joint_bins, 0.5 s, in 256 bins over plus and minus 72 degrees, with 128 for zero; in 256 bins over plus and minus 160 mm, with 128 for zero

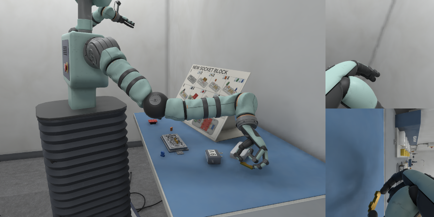R joints 21 51 19 59 30 -119 77, 299 -732 31, -59 -6 -80, 10 -100 0, 22, tips 14 15 91, 14 62 92, 5 37 54. L joints 4 104 49 130 -143 106 -73, 404 354 498, 84 -33 -42, -34 -94 7, 81, tips 13 10 103, 18 -89 104, 3 -89 105. Torso joints 285. Base. Camera -195 -1121 373, 47 84 -28, 87 -49 -1

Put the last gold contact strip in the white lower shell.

114 127 145 146 137 144 129 22 128 128 128 128 128 128 128 128 128 128 128 128 128 128 128 128 255 128 128 128 128 128 128 128 128 128 128 128 128 128
